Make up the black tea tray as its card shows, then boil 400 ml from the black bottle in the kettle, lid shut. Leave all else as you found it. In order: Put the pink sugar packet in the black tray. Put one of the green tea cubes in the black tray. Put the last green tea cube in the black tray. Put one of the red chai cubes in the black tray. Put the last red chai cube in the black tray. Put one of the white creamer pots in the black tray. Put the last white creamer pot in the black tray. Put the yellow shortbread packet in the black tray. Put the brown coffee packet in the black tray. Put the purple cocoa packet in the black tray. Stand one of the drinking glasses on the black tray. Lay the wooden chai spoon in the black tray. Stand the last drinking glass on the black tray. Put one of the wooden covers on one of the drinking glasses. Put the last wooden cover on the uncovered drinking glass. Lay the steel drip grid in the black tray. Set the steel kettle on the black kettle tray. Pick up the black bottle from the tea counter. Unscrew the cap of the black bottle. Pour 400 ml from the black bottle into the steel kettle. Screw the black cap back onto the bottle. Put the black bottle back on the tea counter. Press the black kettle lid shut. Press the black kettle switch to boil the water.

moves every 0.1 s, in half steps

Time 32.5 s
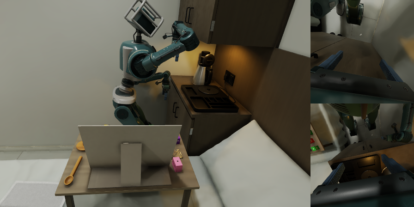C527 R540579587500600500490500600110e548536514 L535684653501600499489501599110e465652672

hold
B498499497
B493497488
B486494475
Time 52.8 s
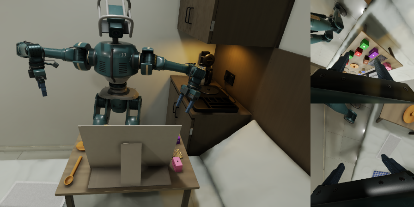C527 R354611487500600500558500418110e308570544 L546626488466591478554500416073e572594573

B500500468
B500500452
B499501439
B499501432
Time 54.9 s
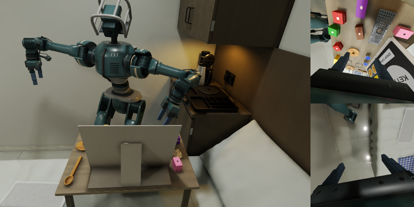C527 R329611524500600500524500403110e306570594 L515625444460591493519500402073e562589519

L545500426
L533500446
L523500461
L524500458
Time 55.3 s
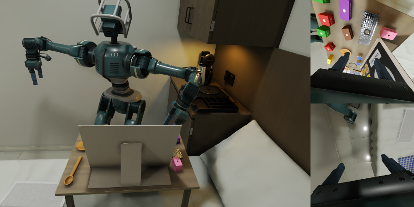C527 R329611524500600500524500403110e306570594 L521625433460591492519500402073e560583511

L532500448
L538500440
L538500440
L529500453
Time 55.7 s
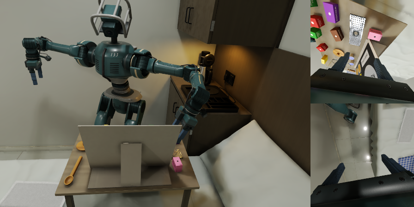C527 R329611524500600500524500403110e306570594 L529625421460591492519500402073e555577502

L520504466
L519526470
L520550468
L516574475
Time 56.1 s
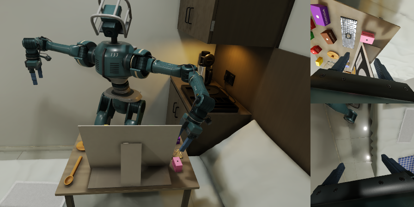C527 R329611524500600500524500403110e306570594 L533632414460591492519500402073e550575494

L510582485
L505568495
L502542499
L500520500
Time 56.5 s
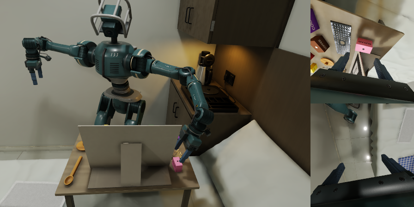C527 R329611524500600500524500403110e306570594 L533645413460591492519500402073e547578490

hold
hold
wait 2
L501506502
L501512502
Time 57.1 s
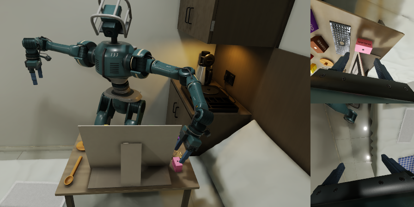C527 R329611524500600500524500403110e306570594 L533646413460591492519500402073e547578490

L500524500500502500500
L499532498
L500536500
L501534502500500500490
